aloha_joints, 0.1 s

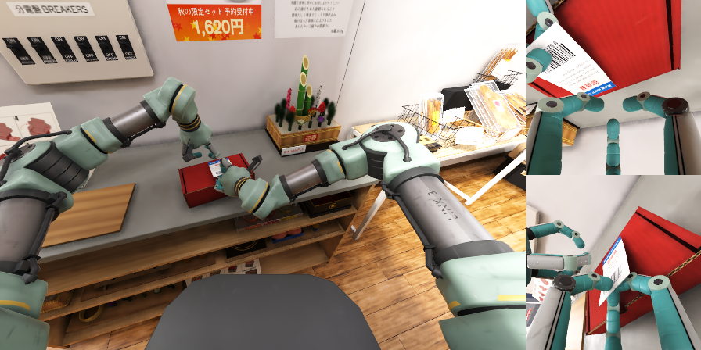R joints 94 9 -116 110 25 -72 -52, 573 132 88, 77 53 -34, -28 -20 -94, 0, tips 0 -9 132, 6 3 132, -6 3 132. L joints 88 34 -75 87 -144 108 132, 642 199 118, 37 -2 -93, -41 89 -18, 30, tips 0 23 133, 20 -11 133, -20 -12 133. Torso joints 255. Base. Head 0 42. Camera 110 2 497, 74 0 -67, 0 -100 0
[1.534, 0.594, -1.310, 1.511, -2.506, 1.879, 2.309, 0.21, 0.000, 0.023, 0.133, 0.020, -0.011, 0.133, -0.020, -0.012, 0.133, 1.634, 0.157, -2.018, 1.916, 0.429, -1.258, -0.909, 0.00, 0.000, -0.009, 0.132, 0.006, 0.003, 0.132, -0.006, 0.003, 0.132, 0.255, 0.000, 0.000, 0.000, -0.001, 0.732]

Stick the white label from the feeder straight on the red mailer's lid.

[1.496, 0.530, -1.316, 1.464, -2.535, 1.843, 2.343, 0.21, 0.000, 0.023, 0.133, 0.020, -0.011, 0.133, -0.020, -0.012, 0.133, 1.637, 0.157, -2.018, 1.916, 0.432, -1.257, -0.910, 0.00, 0.000, -0.006, 0.130, 0.001, 0.000, 0.128, -0.001, 0.000, 0.129, 0.255, 0.000, 0.000, 0.000, -0.001, 0.732]
